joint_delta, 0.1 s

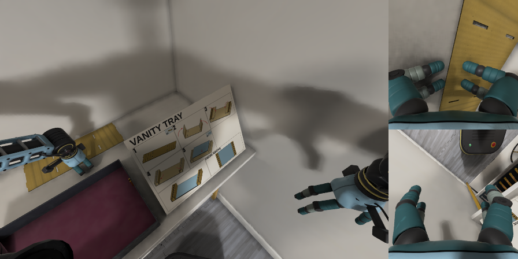R joints 29 92 -34 140 -92 86 139, 315 -300 172, 0 0 -100, 0 100 0, 112, tips 19 -66 131, 19 66 131, -19 66 131, -19 -66 131. L joints 68 85 -104 95 -122 52 91, 399 551 0, 16 31 -94, 43 83 35, 26, tips 18 21 109, 19 -21 109, -19 -22 109, -19 21 109. Torso joints 741. Base. Head 10 49. Camera 129 14 619, 65 11 -75, 17 -99 0

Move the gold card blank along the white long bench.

R500499500500500501500500t500500500i500500500m500500500r500500500 L501489502478511498489501t500500500i500499500m500500499r500500500 B500500500
